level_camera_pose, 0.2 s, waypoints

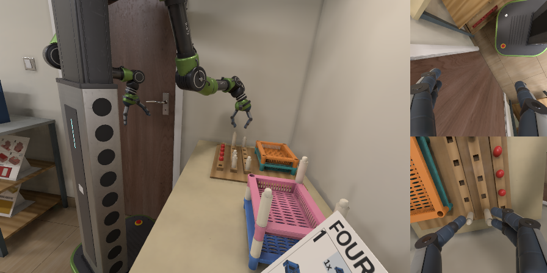R 227 262 1076, 0 100 0, -97 0 25, 44, tips 0 -31 145, 12 30 147, -12 30 147. L -384 273 1105, 21 96 20, -68 29 -67, 126, tips 0 75 145, 12 -74 147, -12 -74 147. Base. Camera 437, 2 31 95, 100 -8 0
R557566519500600500403500525044t500500500i500500500m500500500 L404568526521596520432529433126t500500500i500500500m500500500 B500500500

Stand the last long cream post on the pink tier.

R555570531500600500402500520044m500501500
